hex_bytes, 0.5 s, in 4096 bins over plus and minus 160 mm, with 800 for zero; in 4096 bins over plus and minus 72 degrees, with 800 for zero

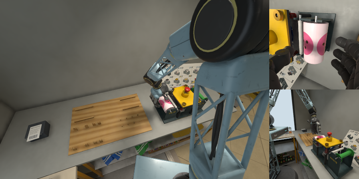R 218 655 540, 42 90 14, -85 44 -28, 92, tips 0 -59 176, 30 56 178, 0 56 178, -30 56 178. Base. Head 10 46. Camera 897, 0 72 70, 100 0 0

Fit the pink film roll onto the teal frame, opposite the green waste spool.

9786D245C6CC80A80364A800800800800800800800800800800800800800800800800800
